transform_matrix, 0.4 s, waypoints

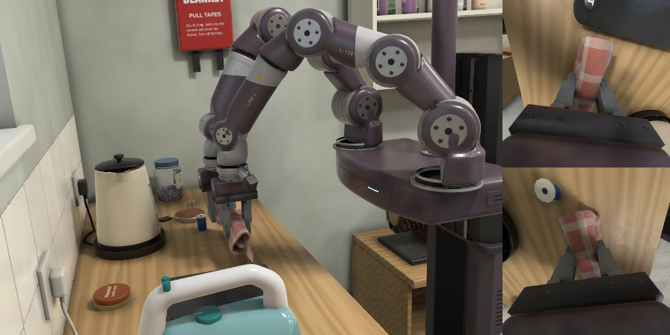R 441 -169 69, -1 0 -100, -100 -3 1, 39. L 428 -56 71, 1 0 -100, 100 3 1, 38. Base. Camera 624 969 478, -22 -94 -25, -97 24 -7
right matrix: 0.026 -1.000 -0.009 0.441 -1.000 -0.026 -0.003 -0.169 0.002 0.009 -1.000 0.069; gripper: 0.039
left matrix: -0.026 1.000 0.009 0.428 1.000 0.026 -0.004 -0.056 -0.004 0.009 -1.000 0.071; gripper: 0.038
base: 0.000 0.000 0.000

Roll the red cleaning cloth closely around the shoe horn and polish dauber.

right matrix: 0.018 -1.000 -0.008 0.441 -1.000 -0.018 -0.004 -0.169 0.004 0.008 -1.000 0.069; gripper: 0.037
left matrix: -0.027 1.000 0.004 0.429 1.000 0.027 -0.004 -0.056 -0.004 0.004 -1.000 0.071; gripper: 0.036
base: 0.001 -0.001 0.000
